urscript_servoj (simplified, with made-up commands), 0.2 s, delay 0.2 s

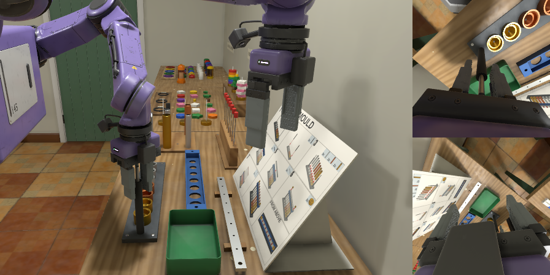R joints 135 31 32 63 104 104 -153, 601 -349 329, 0 0 -100, -77 -64 0, 94. L joints 116 -14 62 84 -37 -73 51, 383 -147 129, 0 0 -100, 79 61 0, 36. Torso joints 761. Base. Camera 408 -809 498, 17 92 -35, 98 -18 2
right: servoj([2.3622, 0.5481, 0.5629, 1.0913, 1.8098, 1.8108, -2.6703])
right: rq_move(0)
left: servoj([2.0184, -0.2509, 1.0754, 1.4611, -0.6469, -1.2719, 0.8916])
left: rq_move(157)
set_torso([0.761])
set_base([0.000, 0.000, 0.0000])

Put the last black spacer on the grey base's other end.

left: servoj([2.0315, -0.2466, 1.0846, 1.4641, -0.6339, -1.2832, 0.8930])
